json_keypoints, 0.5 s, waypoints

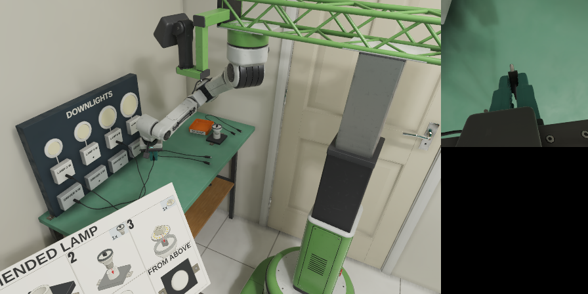R 725 108 106, 21 -25 -95, -76 -65 1, 11. Base. Camera -165 960 961, 44 -71 -55, -84 -54 2
{"arm": {"points": [699.8, 138.6, 219.3, 736.4, 118.4, 105.8, 712.7, 98.3, 105.9]}, "base": [0.0, 0.0, 0.000]}

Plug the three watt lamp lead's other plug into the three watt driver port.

{"arm": {"points": [680.9, 166.4, 276.0, 716.1, 153.9, 161.5, 704.8, 137.4, 161.6]}, "base": [-0.2, -0.3, 0.000]}
